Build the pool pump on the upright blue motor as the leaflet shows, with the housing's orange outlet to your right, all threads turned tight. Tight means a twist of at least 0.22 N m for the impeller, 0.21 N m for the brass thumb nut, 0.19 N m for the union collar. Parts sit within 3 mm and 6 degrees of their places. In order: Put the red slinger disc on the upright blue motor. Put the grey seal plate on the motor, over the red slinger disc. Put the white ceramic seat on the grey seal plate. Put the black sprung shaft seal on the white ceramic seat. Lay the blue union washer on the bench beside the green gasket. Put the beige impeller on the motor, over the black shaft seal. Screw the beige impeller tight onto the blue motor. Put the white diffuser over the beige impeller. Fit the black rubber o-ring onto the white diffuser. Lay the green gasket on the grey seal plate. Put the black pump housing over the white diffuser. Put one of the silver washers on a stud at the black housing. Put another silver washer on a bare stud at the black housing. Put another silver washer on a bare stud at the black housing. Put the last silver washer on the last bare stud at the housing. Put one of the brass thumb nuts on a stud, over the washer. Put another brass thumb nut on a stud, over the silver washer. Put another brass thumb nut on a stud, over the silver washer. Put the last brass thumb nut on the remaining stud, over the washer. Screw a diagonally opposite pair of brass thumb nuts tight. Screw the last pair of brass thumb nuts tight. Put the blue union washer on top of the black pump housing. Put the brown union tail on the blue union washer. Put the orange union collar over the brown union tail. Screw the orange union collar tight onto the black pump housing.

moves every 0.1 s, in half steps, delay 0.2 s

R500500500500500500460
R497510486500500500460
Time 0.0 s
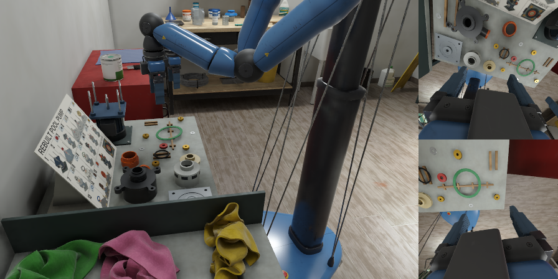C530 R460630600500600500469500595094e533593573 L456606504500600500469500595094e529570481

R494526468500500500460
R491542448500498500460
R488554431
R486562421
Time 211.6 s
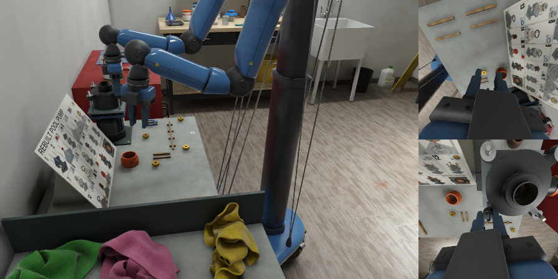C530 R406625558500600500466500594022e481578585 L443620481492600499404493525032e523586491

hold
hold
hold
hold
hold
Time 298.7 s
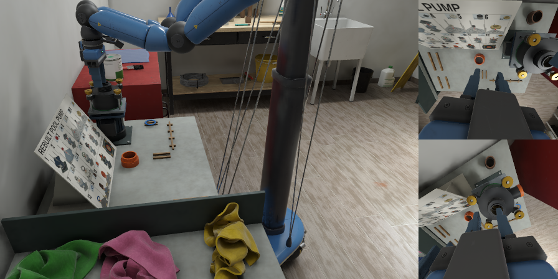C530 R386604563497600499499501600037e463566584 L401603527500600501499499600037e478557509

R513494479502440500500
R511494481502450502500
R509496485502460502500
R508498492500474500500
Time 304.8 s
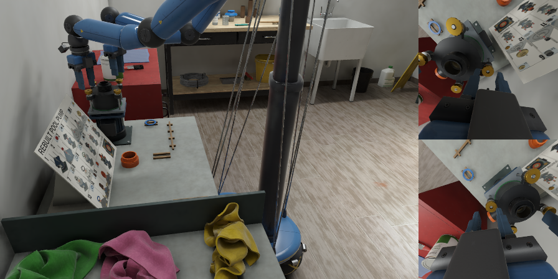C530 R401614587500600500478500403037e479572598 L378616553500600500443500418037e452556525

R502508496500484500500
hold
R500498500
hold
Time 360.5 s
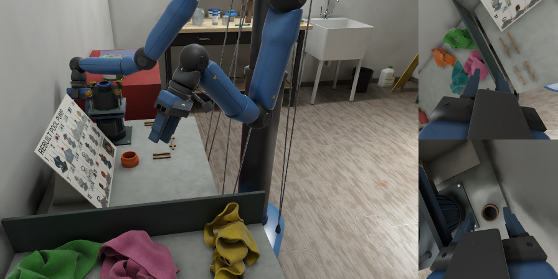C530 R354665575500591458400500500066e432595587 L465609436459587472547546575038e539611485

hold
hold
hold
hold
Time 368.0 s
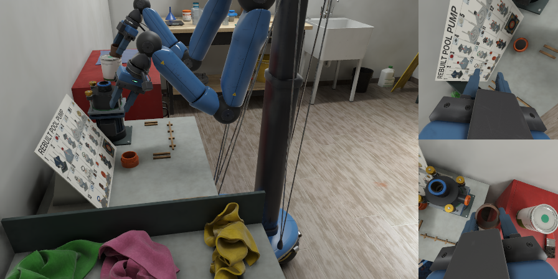C530 R393596617445581481443480580047e480605612 L426609489450587497579546541038e514611494

R494516428495514490500
R494518418493516488500
R494518414493518488500
R494518416493518488500
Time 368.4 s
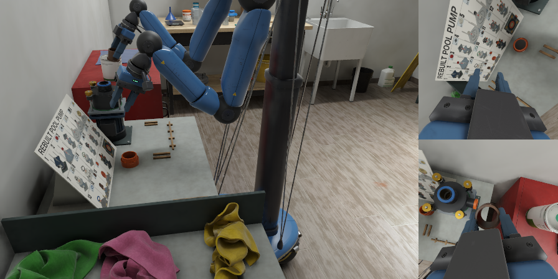C530 R392600603449584483451488586047e480605606 L426609489450587497579546541038e514611494

R494518416493518488500
R496518416495520488500
R496520418495520488500
R494520422495518490500
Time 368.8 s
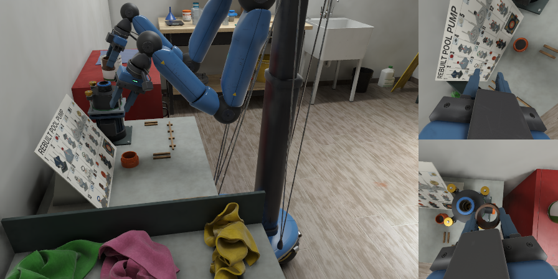C530 R391604584455588487463495593047e478605598 L426609489450587497579546541038e514611494

R495520444496512492500
R498518470498508496500
R501512486498504498500
R502506494
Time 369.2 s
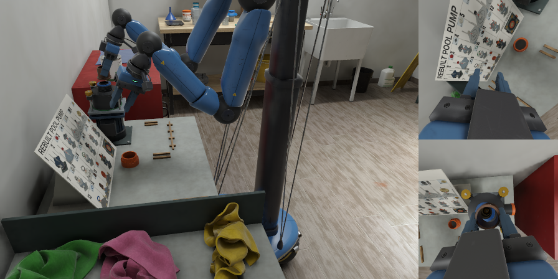C530 R390609571459591489473499596047e477604592 L426609489450587497579546541038e514611494

R500502496
R500502496
R500502496
hold
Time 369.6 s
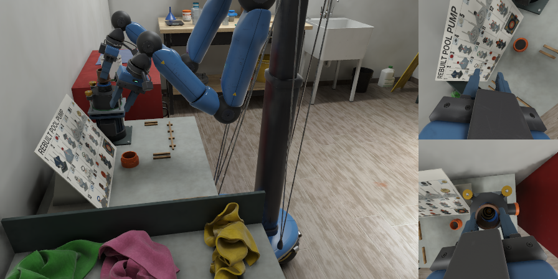C530 R390610570459591489474500596047e477604592 L426609489450587497579546541038e514611494

hold
hold
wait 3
R500508498
R500516498
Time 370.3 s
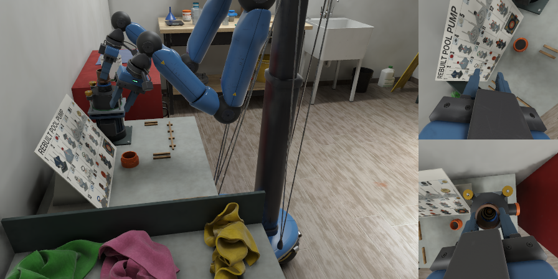C530 R390610570459591489474500596047e477604592 L426609489450587497579546541038e514611494

R500512498
hold
hold
R500500500
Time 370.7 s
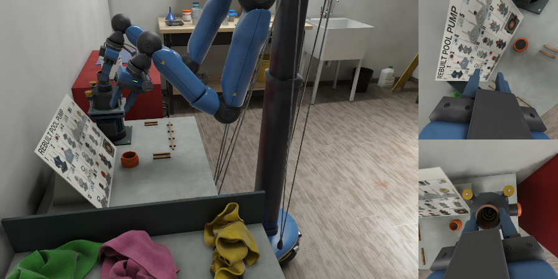C530 R390612569459591489474500596047e478604592 L426609489450587497579546541038e514611494

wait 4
R500502500
hold
hold
R500502500500502500511 L500500500500500500540
L500500500500500500540
L500500500500500500540
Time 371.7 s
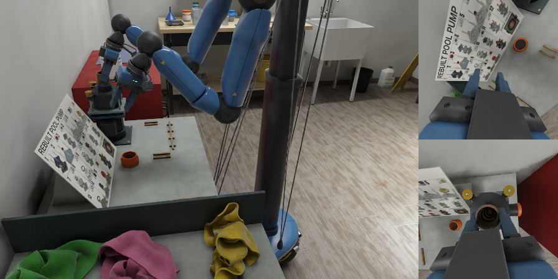C530 R390612569459591489474500597047e478604592 L426609489450587497579546541038e514611494

L500500500500500500540
L500500500500500500534
hold
L500498500
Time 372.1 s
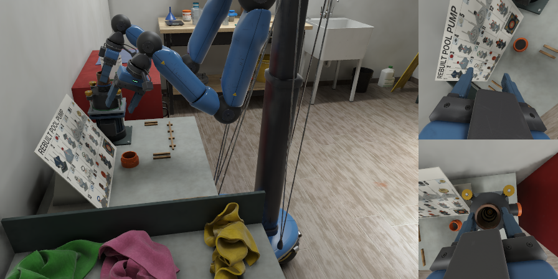C530 R390613569459591489474500597058e478604592 L426609489450587497579546541081e514611494

hold
R500482500 L500510504504494498500
R498454500500500504500 L499528514510482493500
R510438503498500508500 L495546522515468489500
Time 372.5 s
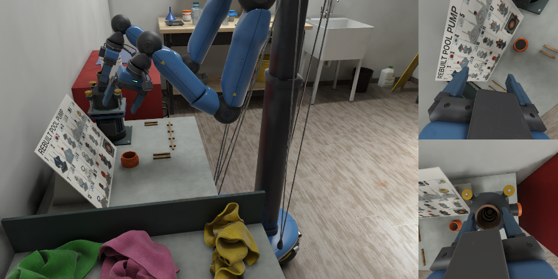C530 R390611569459591489474500597058e477604592 L426609489451587497578545543086e514611494

R532442508497500512500 L494562530521458485500
R561476515497500510500 L496570534523452483500
R585528520500500502500 L496574536523448483500
R599564525502500494500 L496574538521446481500
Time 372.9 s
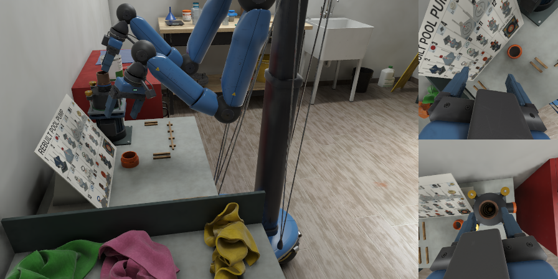C530 R397601571453587488474500597058e481605592 L425623496462592497565529570086e515611495

R603574525503500488500 L496574536519446481500
R601572525505500482500 L494576536517446481500
R595570523505500480500 L492576536515444481500
R581560520505500482500 L494574536513442481500
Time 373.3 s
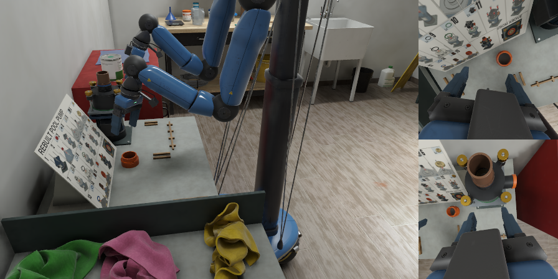C530 R419616577460591490474499597058e503612598 L424640504476597498533510594086e512611497

R563546515503500486500 L494574536511442481500
R541528510502500492500 L496572534507446482500
R516512503 L496568532505448484500
R502502500 L495560526505456486500
